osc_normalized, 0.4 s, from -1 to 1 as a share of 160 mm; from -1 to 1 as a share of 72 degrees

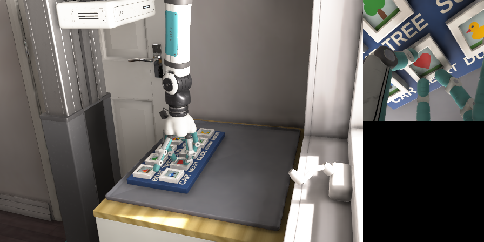R 376 -131 55, -1 0 -100, 100 0 -1, 34, tips 0 -26 149, 111 -36 131, 14 21 149, -15 20 149, -113 -36 129. Camera 790 -1118 612, -35 86 -37, 93 36 -6

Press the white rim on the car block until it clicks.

[-0.003, -0.328, 0.039, -0.002, -0.003, 0.001, 0.52, 0.000, -0.004, -0.020, 0.000, 0.000, 0.000, 0.015, -0.002, -0.014, 0.004, 0.010, -0.017, 0.000, 0.000, 0.000]
